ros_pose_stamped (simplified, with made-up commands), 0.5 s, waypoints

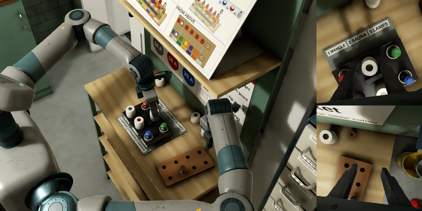R 627 -245 92, 9 0 -100, -5 -100 0, 56. L 568 49 70, 13 -8 -99, -36 -93 3, 47. Base. Camera 54 -696 1202, 37 52 -77, 81 -59 -1
right_pose: {position: {x: 0.6266, y: -0.2447, z: 0.0917}, orientation: {x: 0.999, y: -0.024, z: 0.043, w: 0.001}}
right_gripper: {position: 0.0563}
left_pose: {position: {x: 0.5683, y: 0.0492, z: 0.0703}, orientation: {x: 0.980, y: -0.183, z: 0.071, w: 0.029}}
left_gripper: {position: 0.0470}
base: {forward: 0.0000, left: 0.0000, turn_left: 0.000}

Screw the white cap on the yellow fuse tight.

right_pose: {position: {x: 0.6268, y: -0.2446, z: 0.0914}, orientation: {x: 0.999, y: -0.024, z: 0.043, w: 0.001}}
left_pose: {position: {x: 0.5675, y: 0.0491, z: 0.0716}, orientation: {x: 0.911, y: 0.409, z: 0.028, w: 0.048}}
base: {forward: 0.0001, left: 0.0002, turn_left: 0.000}
